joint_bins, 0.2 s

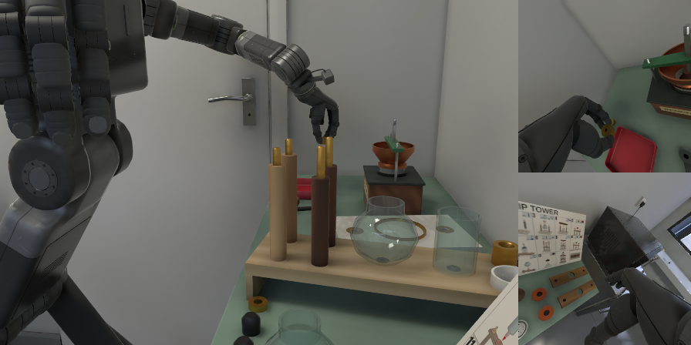R joints 116 102 -96 131 -120 105 -100, 287 -500 349, 0 0 -100, 50 -87 0, 96, tips 15 -12 123, 21 106 124, 4 106 125, -13 107 122, -28 104 102. L joints 70 68 -90 115 36 -86 104, 428 393 157, 0 6 -100, -65 -75 -4, 17, tips 15 -30 124, 24 -61 126, 6 -63 125, -10 -43 56, -22 -42 51. Torso joints 372. Base. Camera 440 -759 377, -15 95 -26, 99 15 -3

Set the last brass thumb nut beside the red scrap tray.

128 128 128 128 128 128 128 255 128 128 128 128 128 128 128 128 128 128 128 128 128 128 128 113 158 121 136 111 168 117 4 128 129 129 128 128 128 128 127 129 128 128 128 128 128 128 128 128 128 128
